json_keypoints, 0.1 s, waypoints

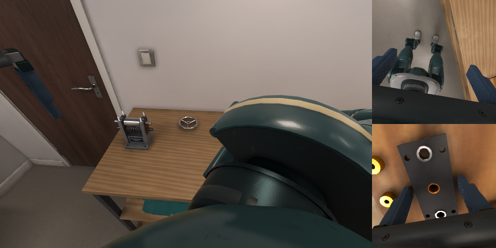R -18 -668 23, 0 0 -100, 71 -71 1, 71. L 351 -32 445, 0 0 -100, 0 -100 0, 110. Base. Head -54 41. Camera 78 -68 573, 44 -61 -66, -81 -58 0
{"right": {"points": [-18.8, -667.3, 142.7, -50.3, -635.7, 22.4, 13.7, -699.8, 22.9]}, "left": {"points": [350.8, -31.7, 564.7, 350.9, -96.8, 444.8, 350.8, 33.2, 444.7]}, "base": [0.0, 0.0, 0.000], "head": [-0.947, 0.722]}

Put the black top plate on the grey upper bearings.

{"right": {"points": [-18.9, -667.3, 143.5, -40.2, -646.0, 23.4, 3.3, -689.6, 23.7]}, "left": {"points": [350.8, -31.8, 564.4, 350.9, -96.9, 444.5, 350.8, 33.1, 444.4]}, "head": [-0.935, 0.713]}
